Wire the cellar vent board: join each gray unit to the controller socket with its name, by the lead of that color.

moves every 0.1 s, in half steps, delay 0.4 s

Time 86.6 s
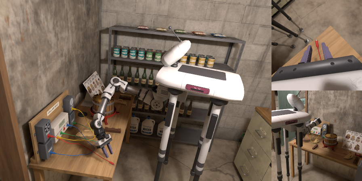C524 R475735489546582467442500419034e472641583

R503542497e494522485
R500530500
R500516500
hold
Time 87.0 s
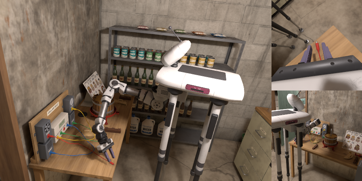C524 R479745487546582467441501419034e470647579

R500506500500500500466
hold
hold
hold
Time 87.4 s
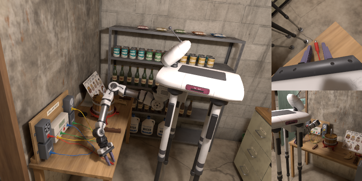C524 R480750487546582467441500419034e469649578

hold
hold
hold
hold
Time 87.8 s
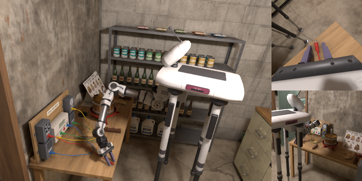C524 R480750487547582467441501419028e469649578

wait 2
R499480498
R498456499498502501500
R485440498495514497500
R473438500491526492500
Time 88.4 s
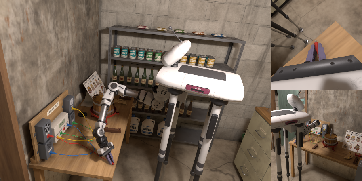C524 R480750487547582467441501419011e469649578

R464450498489532491500
R460462499487534491500
R460470499487536491500e513504544
R461472501487536491500e515504544
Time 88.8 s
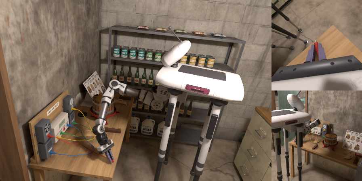C524 R478740487545581462436499423011e471644584

R461476503486536494500e517504545
R461480508486536494500
R462482511486534496500
R464484513485534498500
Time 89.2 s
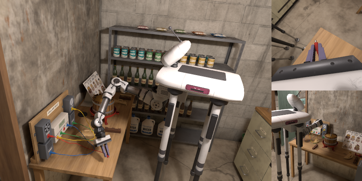C524 R469732487538574444419498442011e475644594

R465484515485536498500
R465486517485536498500
R466490518484536501500
R466492520484536501500
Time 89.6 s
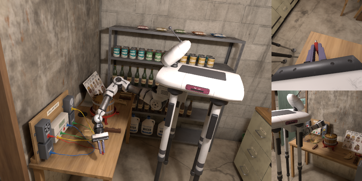C524 R461728488524566429406497465011e479646604

R467492522485536500500
R468492524485534500500
R468492524484536503500
R468492524484536503500
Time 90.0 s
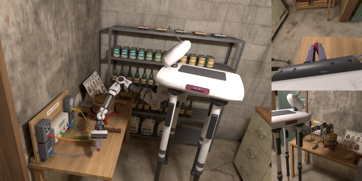C524 R454725492504557418400495492011e484650614

R468492524485536500500
R469492524487536500500
R471492523490536501500
R471494523492538500500
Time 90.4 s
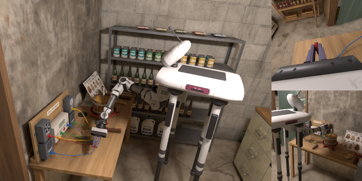C524 R446724497481548414402495519011e490654622

R473494523493538498500
R475494520495538497500e493490492
R477496521497538497500
R479498521499540496500
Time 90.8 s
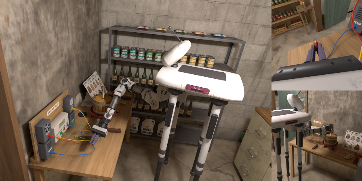C524 R440722502459540418410497544011e492655625

R480496518501540496500
R484496515503538495500
R484496517505538494500
R484498517504538493500
